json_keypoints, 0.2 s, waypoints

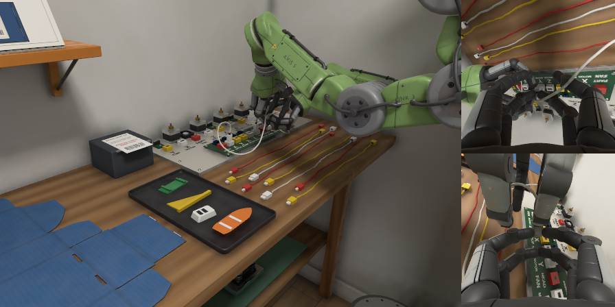R 538 9 85, 38 82 -42, 86 -15 48, 9, tips 18 -12 131, 18 13 131, -18 5 132, -18 -6 132. L 508 35 113, 14 -40 -91, 32 88 -34, 38, tips 19 31 146, 18 -23 146, -18 -10 144, -18 6 142. Base. Camera -28 831 416, 60 -69 -41, -75 -66 1
{"right": {"points": [492.9, -89.7, 136.0, 525.8, 11.2, 78.1, 551.1, 6.8, 92.1], "thumb": [18.4, -12.0, 130.7], "index": [18.4, 13.2, 130.9], "middle": [-18.4, 5.5, 132.1], "ring": [-18.4, -6.0, 131.5]}, "left": {"points": [492.1, 83.3, 222.1, 517.7, 60.7, 103.5, 499.1, 9.6, 123.3], "thumb": [18.6, 31.2, 146.4], "index": [18.4, -22.7, 146.5], "middle": [-18.4, -10.4, 144.3], "ring": [-18.4, 6.2, 142.4]}, "base": [0.0, 0.0, 0.000]}

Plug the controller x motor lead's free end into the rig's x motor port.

{"right": {"points": [493.1, -88.6, 135.9, 525.0, 12.4, 77.2, 552.3, 7.6, 92.4], "thumb": [18.4, -12.9, 130.9], "index": [18.4, 14.1, 130.9], "middle": [-18.4, 6.5, 131.7], "ring": [-18.4, -7.0, 131.1]}, "left": {"points": [491.8, 82.3, 223.2, 517.4, 59.5, 104.6, 498.7, 8.3, 124.6], "thumb": [18.6, 31.4, 146.4], "middle": [-18.4, 7.1, 134.5], "ring": [-18.4, -11.0, 132.7]}, "base": [0.0, -0.1, 0.000]}
